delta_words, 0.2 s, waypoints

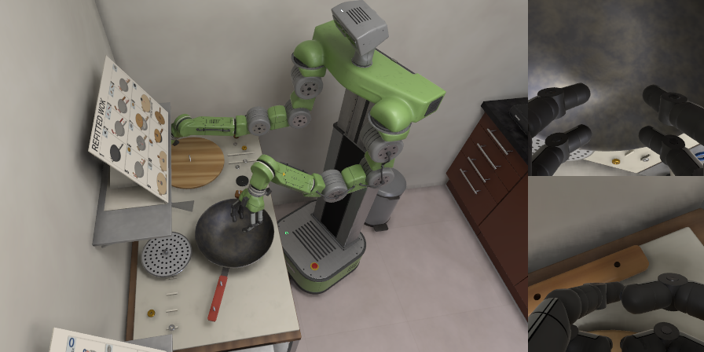R -479 1258 1182, -70 70 17, 23 0 97, 0, tips 0 0 147, 18 11 108, -18 11 108, -18 -11 108. L -47 1170 723, -29 92 -26, 66 0 -75, 39, tips 18 27 147, 18 -28 147, -18 -27 146, -18 27 147. Base. Camera 1327, 2 78 63, 100 -2 0

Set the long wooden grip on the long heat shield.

R left 15 down 10 away 5 ccw 1t500500500i500501501m500500501r500500500 L right 1 open 1i500500500m500500500r500500500 B500500500
